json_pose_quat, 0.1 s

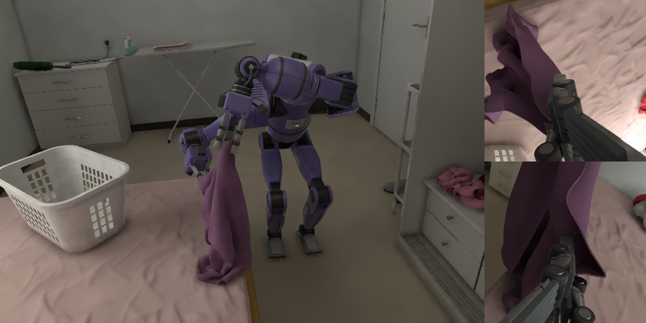R 522 -421 729, 90 16 -40, 28 -93 25, 0. L 630 -334 924, 32 -36 -87, 94 0 35, 0. Camera 1687 -348 1375, -90 5 -43, 9 99 -7
{"right": {"position": [0.522, -0.421, 0.729], "rotation": [0.028, 0.814, 0.190, 0.549], "gripper": 0.000}, "left": {"position": [0.630, -0.334, 0.924], "rotation": [0.251, 0.707, 0.661, -0.005], "gripper": 0.000}}

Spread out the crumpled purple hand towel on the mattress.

{"right": {"position": [0.526, -0.451, 0.752], "rotation": [0.069, 0.821, 0.242, 0.512], "gripper": 0.001}, "left": {"position": [0.634, -0.332, 0.931], "rotation": [0.265, 0.706, 0.657, 0.012]}}
